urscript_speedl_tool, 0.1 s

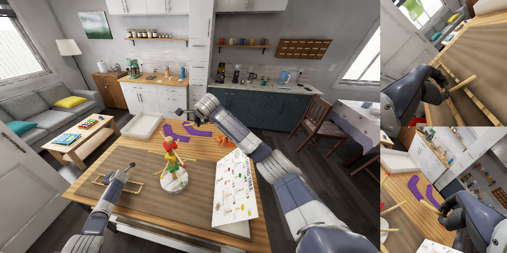R 42 395 542, 4 98 19, -11 -18 98, 6, tips 15 37 123, 23 58 125, 6 57 125, -10 43 56, -22 42 51. L -477 784 432, -15 99 8, 87 17 -46, 13, tips 15 -33 124, 23 -61 125, 7 -61 125, -10 -40 66, -21 -39 60. Base. Head 0 37. Camera 1712, 0 61 79, 100 0 0

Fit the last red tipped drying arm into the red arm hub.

speedl(in_tool([0.000, 0.000, 0.000, 0.00, 0.00, 0.00]), a=5) # right
rq_move(255) # right
set_thumb([0.000, 0.000, 0.000]) # right
set_index([0.000, 0.000, 0.000]) # right
set_middle([0.000, 0.000, 0.000]) # right
set_ring([0.000, 0.000, 0.000]) # right
set_little([0.000, 0.000, 0.000]) # right
speedl(in_tool([0.002, 0.013, 0.074, 0.00, 0.00, 0.00]), a=5) # left
rq_move(221) # left
set_thumb([0.000, 0.000, 0.000]) # left
set_index([0.000, 0.000, 0.000]) # left
set_middle([0.000, 0.000, 0.000]) # left
set_ring([0.000, 0.000, 0.000]) # left
set_little([0.000, 0.000, 0.000]) # left
set_base([0.000, 0.000, 0.00])
set_head([0.00, 0.00])
